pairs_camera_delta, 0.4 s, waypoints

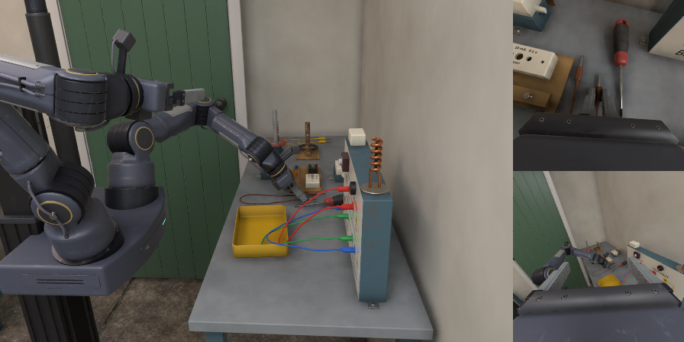R -161 -155 818, 41 -22 88, 90 22 -37, 110. L 157 88 1454, 66 69 30, 5 36 -93, 12. Base. Camera 625, -5 -93 -36

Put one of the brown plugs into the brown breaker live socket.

R: position x=+0 y=+0 z=+0 rotation rx=+0.0 ry=+0.0 rz=-0.1 | L: position x=+0 y=-29 z=-21 rotation rx=+0.0 ry=+0.5 rz=+0.1 grip=-12 | base forward=+0 left=+0 turn_left=+0.0
